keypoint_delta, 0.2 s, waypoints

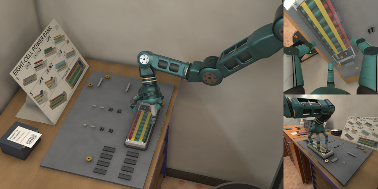R 31 1189 1157, 0 100 1, -22 -1 97, 96, tips 0 -53 152, 59 34 152, -41 24 152. Base. Camera 1267, 0 68 73, 100 0 0

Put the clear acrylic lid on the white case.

R498501500497500515504500486t500508499i472484498m514492497
